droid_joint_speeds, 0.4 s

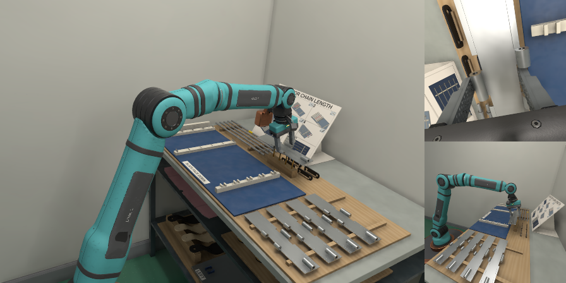R joints -34 19 80 -4 66 -77, 768 468 133, 26 10 -96, -89 -37 -28, 59. Camera 266 -774 705, 14 90 -40, 99 -13 7

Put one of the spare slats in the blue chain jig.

[-0.32, 0.02, -0.02, -0.15, -0.06, 0.36, 0.55]
